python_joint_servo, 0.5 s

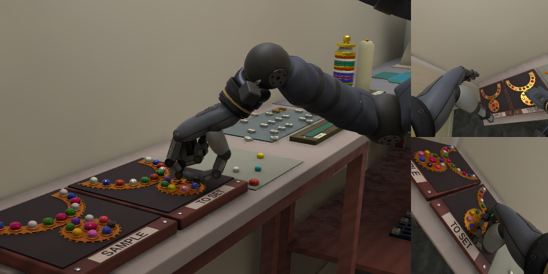R joints 47 28 -48 105 30 -86 41, 575 -107 27, 0 0 -100, 98 18 0, 1, tips 17 34 106, 19 56 108, 6 45 63, -10 42 56, -22 42 51. L joints 108 11 -70 71 67 -99 55, 611 11 365, 0 0 -100, -100 0 0, 96, tips 15 12 123, 21 -106 124, 4 -106 125, -13 -107 122, -28 -104 102. Torso joints 665. Camera 264 829 360, 29 -92 -25, -95 -31 4
right.servo_j([0.818, 0.495, -0.837, 1.836, 0.531, -1.495, 0.714])
right.gripper.move(0.001)
right.move_thumb(0.017, 0.034, 0.106)
right.move_index(0.019, 0.056, 0.108)
right.move_middle(0.006, 0.045, 0.063)
right.move_ring(-0.010, 0.042, 0.056)
right.move_little(-0.022, 0.042, 0.051)
left.servo_j([1.893, 0.185, -1.215, 1.238, 1.170, -1.730, 0.963])
left.gripper.move(0.096)
left.move_thumb(0.015, 0.012, 0.123)
left.move_index(0.021, -0.106, 0.124)
left.move_middle(0.004, -0.106, 0.125)
left.move_ring(-0.013, -0.107, 0.122)
left.move_little(-0.028, -0.104, 0.102)
torso.move(0.665)

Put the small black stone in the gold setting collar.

right.servo_j([0.798, 0.496, -0.845, 1.820, 0.516, -1.465, 0.712])
right.gripper.move(0.000)
right.move_thumb(0.019, 0.044, 0.101)
right.move_index(0.021, 0.046, 0.103)
right.move_ring(-0.011, 0.043, 0.056)
left.servo_j([1.892, 0.184, -1.216, 1.232, 1.169, -1.727, 0.959])
